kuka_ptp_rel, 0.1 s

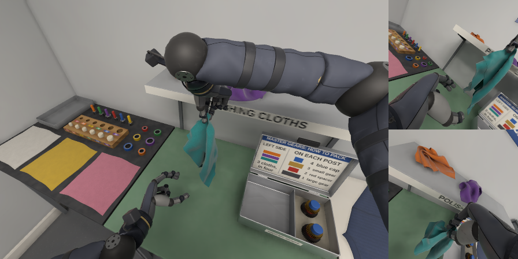R joints 102 15 -83 102 69 -115 113, 510 -34 423, 0 0 -100, 83 -56 0, 0, tips 13 35 126, 23 49 125, 8 51 127, -11 43 56, -22 42 51. L joints 8 48 -62 134 138 48 -27, 405 46 226, 43 -85 -29, -89 -45 -1, 60, tips 15 -10 124, 23 -85 126, 6 -84 125, -10 -40 66, -21 -40 59. Torso joints 804. Head 0 43. Camera 133 0 721, 73 0 -68, 0 -100 0

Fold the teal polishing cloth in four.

R: GRIP(0.0)
L: PTP_REL {A1 -1.49, A2 -3.94, A3 0.49, A4 -1.00, A5 -1.87, A6 1.92, A7 -1.35}
